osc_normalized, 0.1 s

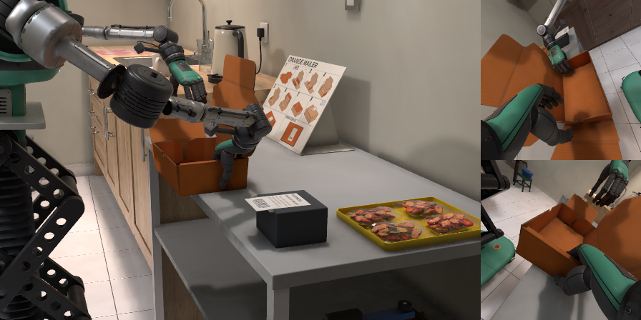R 477 -98 794, -11 11 -99, -8 99 12, 6, tips 16 40 122, 22 61 125, 4 60 124, -12 60 121, -27 61 109. L 449 170 935, -1 3 -100, -36 93 4, 58, tips 15 -10 124, 21 -83 125, 4 -83 125, -12 -83 121, -27 -86 109. Base. Camera 35 -1487 1249, 32 91 -26, 94 -33 0

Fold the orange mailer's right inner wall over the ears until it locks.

[0.000, 0.000, 0.000, 0.000, 0.000, 0.000, 0.80, 0.000, 0.000, 0.000, 0.000, 0.000, 0.000, 0.000, 0.009, 0.002, 0.000, 0.009, 0.001, 0.000, 0.014, 0.000, 0.000, 0.000, 0.000, 0.000, 0.000, 0.000, -0.20, 0.000, 0.000, 0.000, 0.000, 0.000, 0.000, 0.000, 0.000, 0.000, 0.000, 0.000, 0.000, 0.000, 0.000, 0.000, 0.000, 0.000, 0.000]
